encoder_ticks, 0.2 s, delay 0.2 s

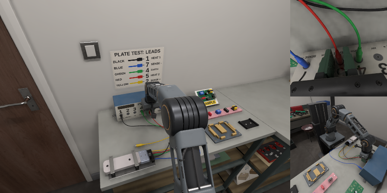R joints 3 32 83 2 53 -8, 618 -24 58, 22 1 -98, -7 100 0, 22. Torso joints 389. Base. Camera 26 146 586, 80 -19 -56, -24 -97 0
2081,2413,2988,2066,2649,1959,22,389,0,0,2048

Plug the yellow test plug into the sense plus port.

2075,2300,3101,2119,2660,1731,22,389,0,0,2048
